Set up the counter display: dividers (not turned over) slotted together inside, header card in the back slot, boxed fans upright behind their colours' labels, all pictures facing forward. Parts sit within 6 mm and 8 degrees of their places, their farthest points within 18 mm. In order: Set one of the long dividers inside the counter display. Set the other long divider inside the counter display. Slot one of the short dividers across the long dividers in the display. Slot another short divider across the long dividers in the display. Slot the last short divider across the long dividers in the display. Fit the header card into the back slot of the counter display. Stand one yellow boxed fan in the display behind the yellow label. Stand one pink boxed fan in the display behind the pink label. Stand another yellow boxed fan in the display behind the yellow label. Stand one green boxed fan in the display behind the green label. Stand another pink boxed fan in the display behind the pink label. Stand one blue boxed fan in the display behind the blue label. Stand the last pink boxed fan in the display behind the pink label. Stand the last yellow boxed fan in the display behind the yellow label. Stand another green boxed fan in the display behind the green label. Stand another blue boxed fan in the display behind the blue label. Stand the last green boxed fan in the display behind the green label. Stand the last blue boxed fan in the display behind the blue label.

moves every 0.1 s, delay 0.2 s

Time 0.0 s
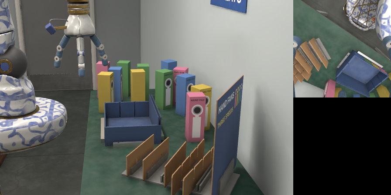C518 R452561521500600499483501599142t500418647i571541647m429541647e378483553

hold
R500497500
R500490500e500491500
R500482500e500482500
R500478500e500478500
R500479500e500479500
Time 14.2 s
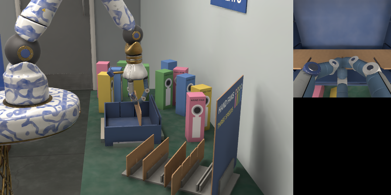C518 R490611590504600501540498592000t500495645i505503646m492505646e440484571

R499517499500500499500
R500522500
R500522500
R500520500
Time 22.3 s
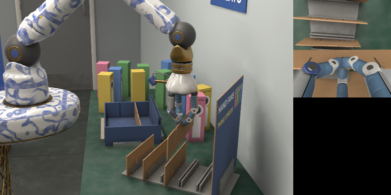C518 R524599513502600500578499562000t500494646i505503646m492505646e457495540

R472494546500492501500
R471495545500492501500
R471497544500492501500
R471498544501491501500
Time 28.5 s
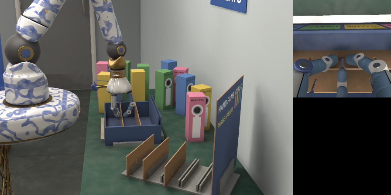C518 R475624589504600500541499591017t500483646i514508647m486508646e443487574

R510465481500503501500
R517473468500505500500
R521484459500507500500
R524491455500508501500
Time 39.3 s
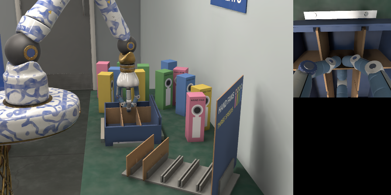C518 R481624607501600497591498458008t500488646i509504646m488507647e441492589

Ri503502500
hold
Rt500501500i503502501
Ri503503501
Ri503503502
R500496500t500498501i505504502m499500500
R500485500t500497501i506505503
R501475496500499500500t500497501i503503502
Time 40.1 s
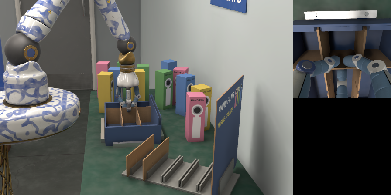C518 R481624607501600497591498458010t500488645i511505645m487508647e441492589

R504467485501496500500i500501500
R507468472500492501500t500499500i499499499
R510477460500488501500t500499500
R512486453500486501500i499499500
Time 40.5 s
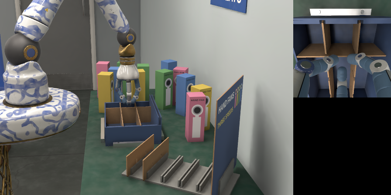C518 R482614604502600498592498461017t500485647i516510647m487508647e436487584

R513492449500485501500
R513495449500485501500
R513497450500484501500
R513498449500484500500
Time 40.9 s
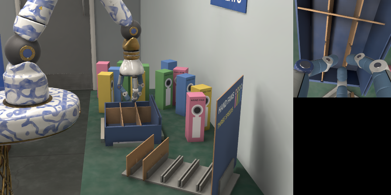C518 R487607585501600498598499480016t500484647i514508647m487508647e436482571

R514499449499484500500
R513500449499485500500
R513501449500485500500
R513501449500484500500
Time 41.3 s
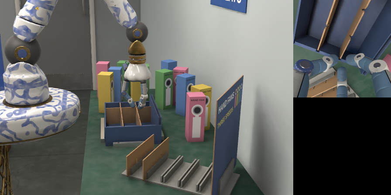C518 R493606563501600499600499503016t500484647i514508647m487508647e439481560

R514501449500484500500
R514502449500485500500
R513504450500485500500
R513507450499484500500
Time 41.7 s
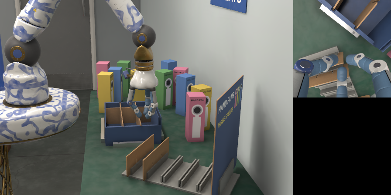C518 R499606540501600500596499526016t500484647i514508647m486508647e443484549

R513510451499485500500
R511514458500487500500
R507520473500492500500
R503520487499496500500
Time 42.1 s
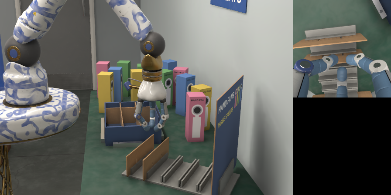C518 R505609518500600501588500548016t500484647i514508647m486508647e449489537

R501511496
hold
R500500501500500499500
hold
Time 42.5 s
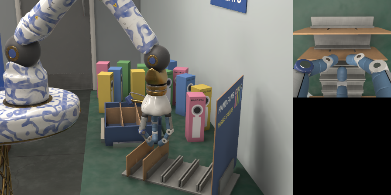C518 R507616511500600500584500555016t500484647i514508647m486508647e454495531

hold
R500504500
R500508500
R501510500
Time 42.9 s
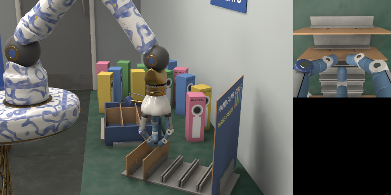C518 R507616511501600501584499555016t500484647i514508647m486508647e454494531

R500510500
R500509500
R500506500
R500503500
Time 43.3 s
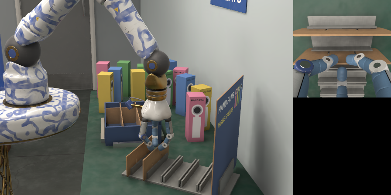C518 R507620511500600501584499555016t500484647i514508647m486508647e456497530

hold
hold
hold
Rt500505500i495497500m505497500
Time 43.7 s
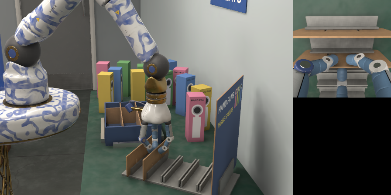C518 R507622511501600501584499555016t500484647i514508647m486508647e457498530

hold
Rt500505500i495497500m505497500
Rt500505500i495497499m505497499
Rt500503500i494497499m501499499
Rt500500499i494497499
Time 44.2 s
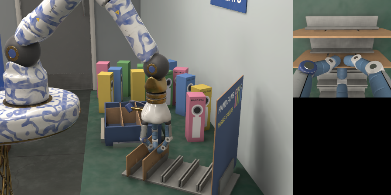C518 R507622511501600501584499555007t500488647i510506647m490506648e457498530

Rt500506497i493496496m509495495
Rt500515492i482490487m521489487
Rt500522486i474485477m530484477
Rt500522485i472485475m531483474
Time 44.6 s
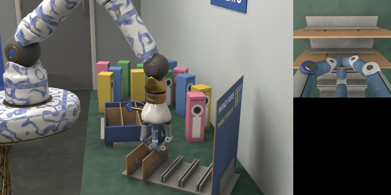C518 R507622511501600501584499555002t500491646i507503647m490504647e457498530

Rt500521486i473485477
hold
Rm530483475
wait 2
R500489500
R500478500500500501500
R498466506500502501500
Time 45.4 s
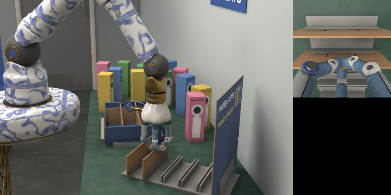C518 R507622511501600501584499555000t500493645i505502646m492504646e457498530

R496459514500505500500
R491460526500509500500
R487466537500512500500
R485474543500515501500
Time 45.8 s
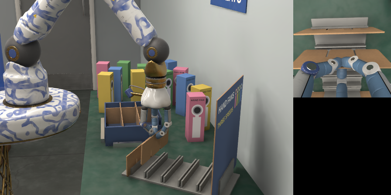C518 R506609513500600500586500552000t500493645i506502646m492504646e450490534

R483480547501517501500
R481486549501518500500
R480490549501518500500
R481493550501518501500
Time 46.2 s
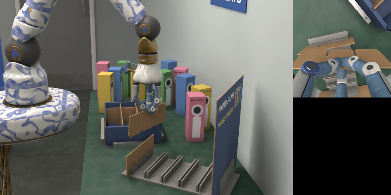C518 R500597531500600500595500532000t500493645i506502646m492504646e439481545

R482495551501519501500
R483497551500519500500
R483499551500519500500
R484502551501519501500
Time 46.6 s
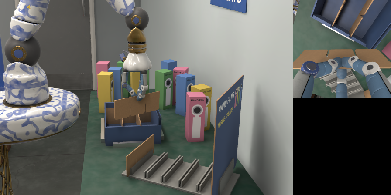C518 R491593553500600500600500505000t500493645i506502646m492504646e429477554

R485505550501518501500
R487509549501518500500
R490514546501517500500
R494519532501512500500
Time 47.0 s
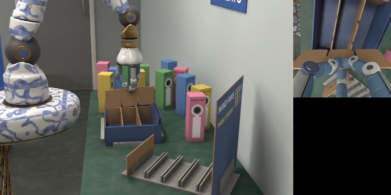C518 R484594575500600499597500478000t500493645i506502646m492504646e426476560

R497521517501507500500
R499514507
hold
hold
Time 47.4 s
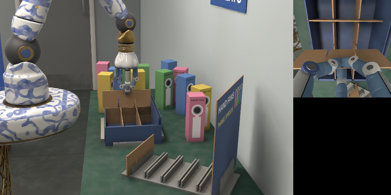C518 R481602590500600500592500460000t500493645i506502646m492504646e431479567

R500499499500500500500
hold
R501500500
R504503500498500499500
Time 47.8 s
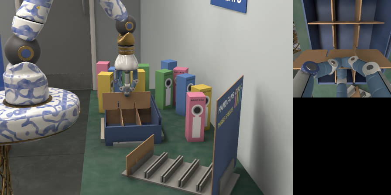C518 R481603590500600500591500460000t500493645i506502646m492504646e431479568

R507506501496501499500t500520487m531483474
R506507502
R504508501498500500500
R502509499
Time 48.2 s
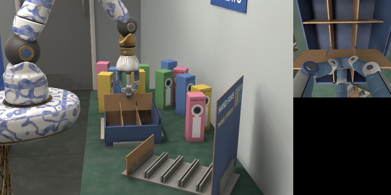C518 R483604591501600497591498459000t500493645i506502646m492504646e433480569

R501511500
R500514500
R500517500
R500520500
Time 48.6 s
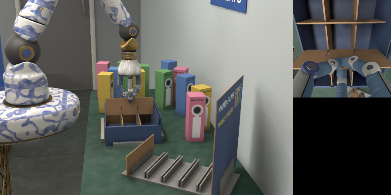C518 R484609591500600496591498459000t500493645i506502646m492504646e436482572

R500521500501500499500
R499521500
R499521500
R500517500
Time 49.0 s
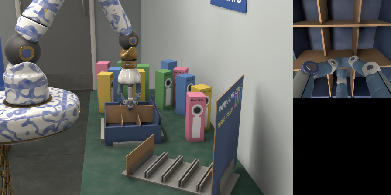C518 R484617591501600496591498459000t500493645i506502646m492504646e442486575

R500511500
R500505500
hold
hold
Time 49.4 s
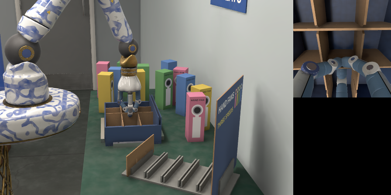C518 R484624591501600496591498459000t500493645i506502646m492504646e446490577

Rt500510494i485492490m517491489
Rt500499500i499500500m501500500
Ri501500500m499500500
Rt500499500i501501500m499501500
Rt500499499i501501499m499501499
Rt500498499i502501499m499501499
Rt500496500i503502500m498502500
Rm498502500
Rm499501500
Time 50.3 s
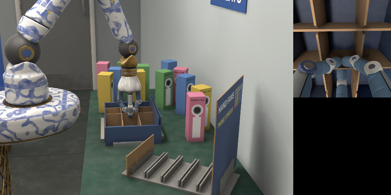C518 R484624591501600497591498459005t500490645i508503645m489506646e446490577

Rt500501500i502502501
hold
Ri502502501
hold
Ri503502501
hold
R501494500t500497501i506505501m499501500
R501482500t500496501i507506501
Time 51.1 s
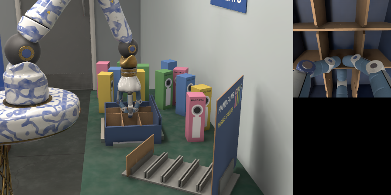C518 R484624591501600497591498459008t500488645i510504645m487507646e446490577

R501472492500497501500i504504501
R502466479500492501500i500501500
R504470466500487501500i499499500
R506481457500483501500t500499500
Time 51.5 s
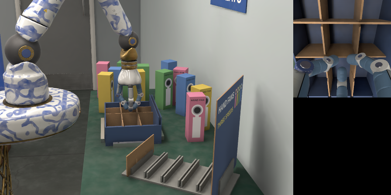C518 R484615588501600497593498462017t500485646i516509647m486508646e442486574

R507490452500481501500
R508495451500481501500
R507497451500481501500
R507499451500481501500
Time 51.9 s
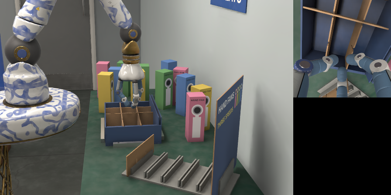C518 R487607569501600498599499487016t500484646i515508646m486508646e437481561

R507500451500481501500
R507501451500481500500
R507501451500480500500
R507502451500480501500
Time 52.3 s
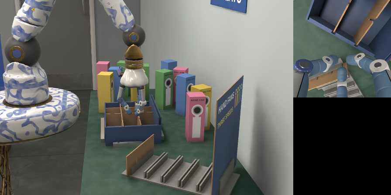C518 R490607548500600499599500515016t500484646i515508646m486508646e438481550

R508505451500481500500
R508509451500481500500
R506514460500484500500
R503521474500490500500
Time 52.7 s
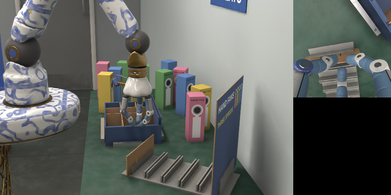C518 R493609526500600500590500543016t500484646i515508646m486508646e441483539

R501519488500495500500
R501510496
hold
hold
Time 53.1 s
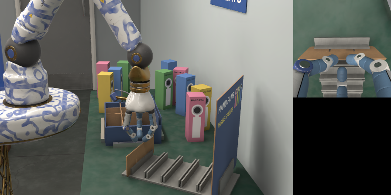C518 R495616516500600501584499555016t500484646i515508646m486508646e446489530

hold
R500504500499500500500
R500508501
R500510501
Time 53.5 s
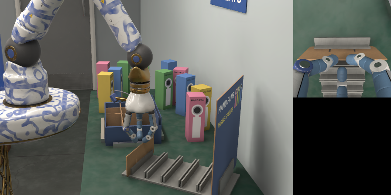C518 R495616516500600501584499555016t500484646i515508646m486508646e446489529

R500510500
R500509500
R500506500
R500503500
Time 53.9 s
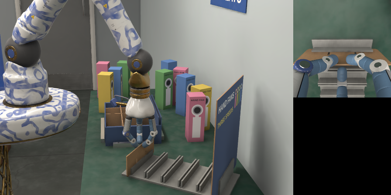C518 R495621517500600500584500555016t500484646i515508646m486508646e449491529

hold
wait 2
Rt500504500i496498500m504498500
hold
Rt500504500i496498500m504498500
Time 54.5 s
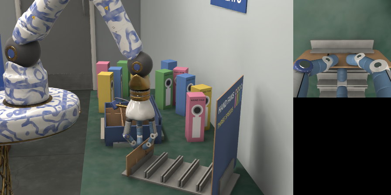C518 R495622517500600500584500555016t500484646i515508646m486508646e450492529

Rt500504500i496498500m504497500
Rt500504500i496498500m504497500
Rt500502501i495497500m500500499
Rt500499500i495497499m500500499
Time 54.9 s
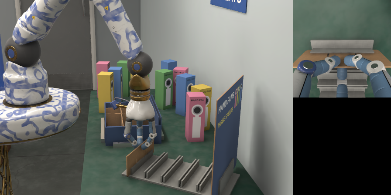C518 R495622517500600500584500555007t500488646i511506647m490506647e450492529

Ri494497499
Rt500510495i488494492m514492493
Rt500519490i479488484m525487484
Rt500524485i472485475m531483475
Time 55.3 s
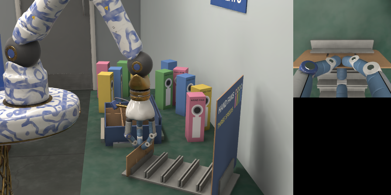C518 R495622517500600500584500555005t500489647i507504647m489506647e450492529

hold
Rt500521486
hold
Ri474485477
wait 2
R499489500
R499478501501501499500
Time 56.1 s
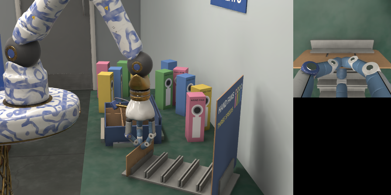C518 R495622517500600500584500555000t500493645i505502646m491504646e450492529

R496468510501505500500
R494464520500510500500
R491470530500514500500
R489480535500517501500
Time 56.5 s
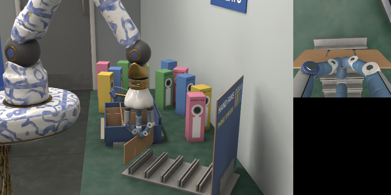C518 R494612519501600501586499550000t500493645i505502646m491504646e444487531

R488486537501519501500
R489489538501519500500
R488490538500519500500
R488492537500519501500
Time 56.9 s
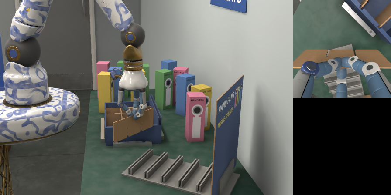C518 R489603535501600500597499526000t500493645i505502646m492504646e435480542

R489493538501519501500
R491493538501519500500
R492494537501519500500
R494496538501519501500
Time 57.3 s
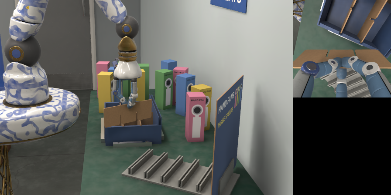C518 R484600551500600500600500498000t500493645i505502646m492504646e429477550

R498499537500519501500
R501502535500517500500
R502509527501513499500
R502514517501509500500
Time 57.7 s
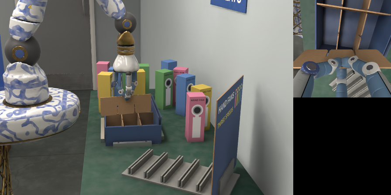C518 R482598568500600499596500470000t500493645i505502646m492504646e427476556

R502510508500505500500
hold
hold
R500500499
